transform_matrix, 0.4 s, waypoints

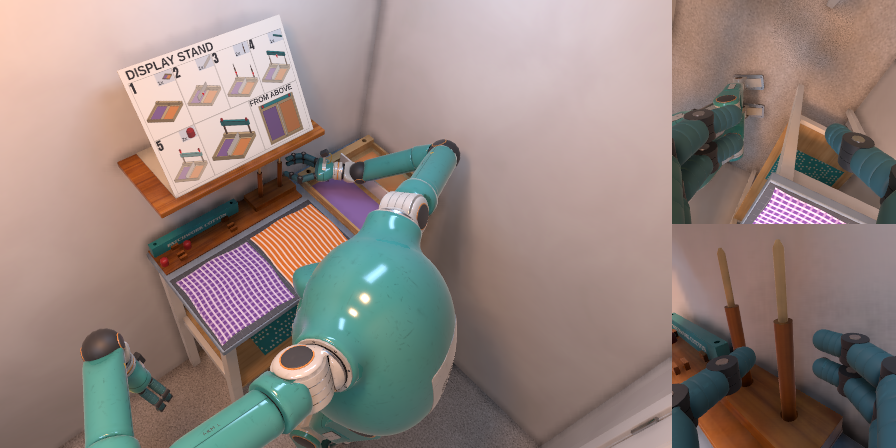R 447 -469 118, 93 35 -6, 35 -94 -1, 41, tips 0 -30 146, 12 29 146, -12 29 146. L 362 343 148, -14 -6 -99, 99 -1 -14, 60, tips 0 39 146, 12 -38 146, -12 -38 146. Base. Camera -100 565 1270, 21 -60 -77, -90 -42 8
right matrix: 0.056 0.353 0.934 0.447 0.013 -0.936 0.353 -0.469 0.998 -0.008 -0.057 0.118; gripper: 0.041; thumb: 0.000 -0.030 0.146; index: 0.012 0.029 0.146; middle: -0.012 0.029 0.146
left matrix: 0.005 0.990 -0.140 0.362 0.998 -0.013 -0.056 0.343 -0.057 -0.139 -0.989 0.148; gripper: 0.060; thumb: 0.000 0.039 0.146; index: 0.012 -0.038 0.146; middle: -0.012 -0.038 0.146
base: 0.000 0.000 0.000

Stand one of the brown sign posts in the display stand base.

right matrix: 0.057 0.353 0.934 0.471 0.014 -0.935 0.353 -0.459 0.998 -0.008 -0.058 0.117; thumb: 0.000 -0.030 0.145; middle: -0.012 0.028 0.146
left matrix: 0.005 0.990 -0.140 0.362 0.998 -0.013 -0.056 0.342 -0.058 -0.139 -0.989 0.148; gripper: 0.061
